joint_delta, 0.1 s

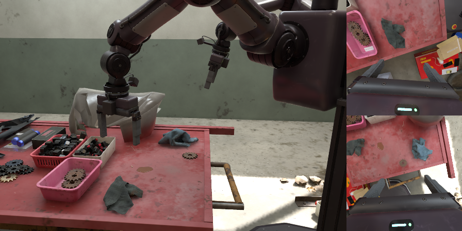R joints 120 12 -105 105 -66 13 150, 452 56 332, 23 16 -96, 57 -82 0, 110. L joints 8 122 -33 106 -59 24 31, 330 549 258, 0 0 -100, -94 -35 0, 110. Torso joints 562. Camera -409 958 587, 73 -61 -30, -64 -77 0

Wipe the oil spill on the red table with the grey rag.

R506500504497496508499500 L506508499502497507499500 T475
